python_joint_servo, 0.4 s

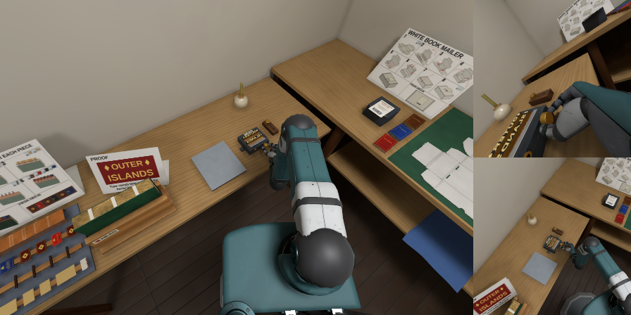R joints 4 88 98 -81 86, 629 -9 34, 80 54 -25, 53 -84 -11, 15, tips 14 26 124, 16 66 126, 6 45 69. Torso joints 785. Base. Head -2 58. Camera 9 171 923, 53 -2 -85, -3 -100 0
arm.servo_j([0.077, 1.541, 1.708, -1.409, 1.502])
arm.gripper.move(0.015)
arm.move_thumb(0.014, 0.026, 0.124)
arm.move_index(0.016, 0.066, 0.126)
arm.move_middle(0.006, 0.045, 0.069)
torso.move(0.785)
base.move(0.000, 0.000, 0.000)
head.move(-0.034, 1.011)

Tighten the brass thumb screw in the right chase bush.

arm.servo_j([0.078, 1.540, 1.709, -1.409, 1.503])
arm.gripper.move(0.007)
arm.move_thumb(-0.003, 0.032, 0.124)
arm.move_index(0.032, 0.060, 0.126)
